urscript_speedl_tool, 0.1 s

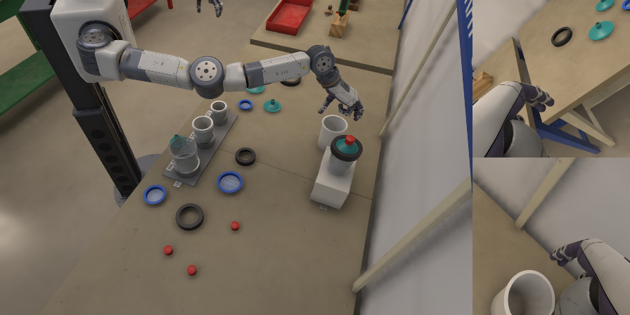R 339 670 726, 0 100 0, 97 0 -23, 96, tips 15 -10 124, 24 105 125, 7 104 125, -10 40 66, -21 39 60. L -133 639 1391, 0 100 0, -92 0 39, 88, tips 15 5 124, 24 -98 126, 6 -98 125, -10 -40 66, -22 -39 59. Base. Camera 1731, 0 78 63, 100 1 0

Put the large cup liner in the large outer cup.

speedl(in_tool([0.002, -0.006, 0.091, 0.00, 0.00, 0.00]), a=5) # right
rq_move(0) # right
set_thumb([0.000, 0.000, 0.000]) # right
set_index([0.000, 0.000, 0.000]) # right
set_middle([0.000, 0.000, 0.000]) # right
set_ring([0.000, 0.000, 0.000]) # right
set_little([0.000, 0.000, 0.000]) # right
speedl(in_tool([0.000, 0.000, 0.000, 0.00, 0.00, 0.00]), a=5) # left
rq_move(23) # left
set_thumb([0.000, 0.000, 0.000]) # left
set_index([0.000, 0.000, 0.000]) # left
set_middle([0.000, 0.000, 0.000]) # left
set_ring([0.000, 0.000, 0.000]) # left
set_little([0.000, 0.000, 0.000]) # left
set_base([0.000, 0.000, 0.00])
